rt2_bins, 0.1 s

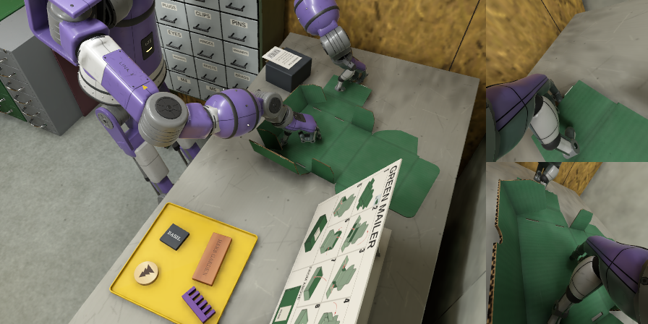R 505 70 10, 3 3 -100, 74 67 5, 79, tips 15 -20 118, 15 105 124, 6 44 74, -10 40 66. L 549 353 15, -5 -11 -99, -46 -88 12, 32, tips 16 -15 107, 16 -81 108, 6 -44 74, -10 -40 66. Base. Camera 799 -704 914, -35 53 -77, 87 50 -5

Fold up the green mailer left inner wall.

0 128 128 128 128 128 128 85 128 128 128 128 128 128 128 128 128 128 128 128 128 128 128 128 128 128 176 128 128 128 128 128 128 128 128 128 128 128 128 128 128 128
